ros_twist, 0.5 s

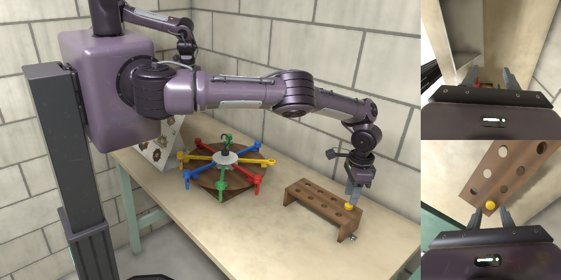R 612 -421 124, -1 0 -100, 66 75 0, 40. L 473 339 271, 0 0 -100, 100 0 0, 56. Base. Camera -182 -817 743, 49 73 -47, 83 -56 -1

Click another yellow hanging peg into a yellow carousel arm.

right_twist: {linear: {x: 0.000, y: -0.003, z: -0.052}, angular: {x: 0.00, y: -0.01, z: 0.00}}
right_gripper: {position: 0.000}
left_twist: {linear: {x: 0.000, y: 0.000, z: 0.000}, angular: {x: 0.00, y: 0.00, z: 0.00}}
left_gripper: {position: 0.056}
cmd_vel: {linear: {x: 0.000, y: 0.000}, angular: {z: 0.000}}
